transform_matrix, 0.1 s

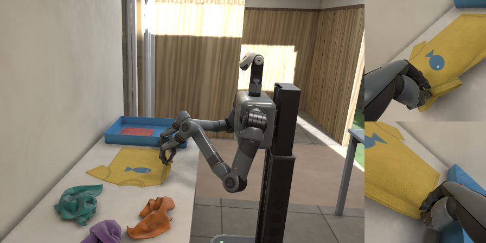R 530 -247 841, 1 -1 -100, 100 -3 1, 0, tips 17 44 121, 24 58 124, 6 57 124, -13 53 121. L 480 89 897, -1 0 -100, -100 2 1, 0, tips 17 -45 121, 24 -57 124, 6 -56 123, -13 -52 121. Base. Camera 320 1621 1605, 6 -95 -30, -100 -7 3
right matrix: 0.031 1.000 0.005 0.530 1.000 -0.031 -0.005 -0.247 -0.005 0.006 -1.000 0.841; gripper: 0.000; thumb: 0.017 0.044 0.121; index: 0.024 0.058 0.124; middle: 0.006 0.057 0.124; ring: -0.013 0.053 0.121
left matrix: -0.025 -1.000 -0.006 0.480 -1.000 0.025 0.003 0.089 -0.003 0.006 -1.000 0.897; gripper: 0.000; thumb: 0.017 -0.045 0.121; index: 0.024 -0.057 0.124; middle: 0.006 -0.056 0.123; ring: -0.013 -0.052 0.121
base: 0.000 0.000 0.000

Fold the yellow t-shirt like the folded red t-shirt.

right matrix: 0.031 1.000 0.005 0.531 1.000 -0.031 -0.006 -0.247 -0.006 0.005 -1.000 0.848; thumb: 0.021 0.069 0.108; index: 0.023 0.039 0.116; middle: 0.006 0.048 0.120
left matrix: -0.025 -1.000 -0.004 0.496 -1.000 0.025 0.004 0.089 -0.003 0.004 -1.000 0.918; thumb: 0.022 -0.069 0.108; index: 0.022 -0.039 0.116; middle: 0.006 -0.049 0.120
